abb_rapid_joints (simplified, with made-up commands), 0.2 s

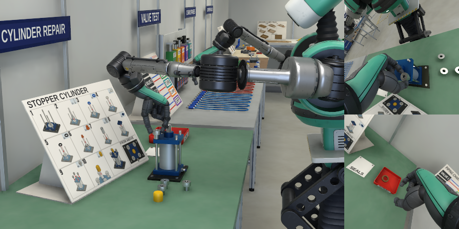R joints 47 74 -18 128 69 -89 42, 444 -291 230, 0 0 -100, 100 -1 0, 22, tips 15 22 124, 15 73 126, 7 44 74, -10 40 66, -21 39 59. L joints 101 22 -97 52 129 -106 -115, 523 127 149, 1 1 -100, 86 51 1, 12, tips 16 -29 125, 15 -66 126, 6 -44 63, -10 -43 56, -22 -42 51. Torso joints 268. Base. Camera 178 1563 525, 20 -96 -22, -98 -20 0
T_ROB_R: MoveAbsJ [46.5,74.1,-17.9,127.8,69.0,-89.3,41.6], v10, fine, tool0;
T_ROB_R: g_MoveTo 21.7;
T_ROB_R: Set_thumb [15.3,21.6,124.1];
T_ROB_R: Set_index [15.4,72.7,125.9];
T_ROB_R: Set_middle [6.5,43.8,73.7];
T_ROB_R: Set_ring [-10.3,40.5,65.8];
T_ROB_R: Set_little [-21.1,39.0,59.3];
T_ROB_L: MoveAbsJ [100.6,21.9,-96.7,52.0,129.0,-106.5,-115.4], v10, fine, tool0;
T_ROB_L: g_MoveTo 11.6;
T_ROB_L: Set_thumb [15.6,-28.8,124.5];
T_ROB_L: Set_index [15.1,-66.3,125.9];
T_ROB_L: Set_middle [6.4,-44.5,62.9];
T_ROB_L: Set_ring [-9.7,-42.6,55.8];
T_ROB_L: Set_little [-22.0,-42.3,50.8];
Set_torso [267.9];
Set_base [0.0,0.0,0.0];

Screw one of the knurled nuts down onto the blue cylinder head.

T_ROB_R: MoveAbsJ [46.3,74.2,-17.9,127.8,68.9,-89.2,41.6], v10, fine, tool0;
T_ROB_R: Set_thumb [15.1,21.1,124.1];
T_ROB_R: Set_index [15.4,71.8,125.9];
T_ROB_R: Set_middle [6.5,44.0,73.6];
T_ROB_R: Set_ring [-10.4,40.6,65.0];
T_ROB_R: Set_little [-21.1,39.7,58.5];
T_ROB_L: MoveAbsJ [102.2,33.4,-97.8,66.0,133.4,-89.1,-91.9], v300, fine, tool0;
T_ROB_L: g_MoveTo 14.2;
T_ROB_L: Set_thumb [16.1,-26.8,124.0];
T_ROB_L: Set_index [15.1,-68.6,125.4];
T_ROB_L: Set_middle [6.4,-44.6,63.0];
T_ROB_L: Set_ring [-9.9,-42.0,56.4];
T_ROB_L: Set_little [-21.5,-41.9,51.2];
Set_base [-0.1,0.0,0.0];
